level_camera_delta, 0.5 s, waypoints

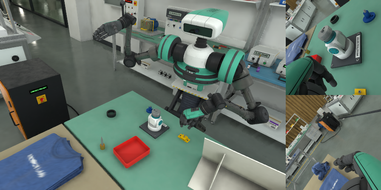R -183 269 1002, -6 18 -98, -98 19 9, 96, tips 15 -12 123, 21 106 124, 4 106 125, -13 107 122, -28 104 102. L 264 669 735, -11 99 -9, 97 9 -22, 13, tips 15 -27 124, 16 -66 126, 6 -43 74, -10 -40 66, -21 -39 59. Base. Camera 763, 3 55 84, 100 -5 0

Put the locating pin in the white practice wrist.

R500500500 L505562499511501487501t500501500i500500500m500500499r500501500l500500500 B500500500
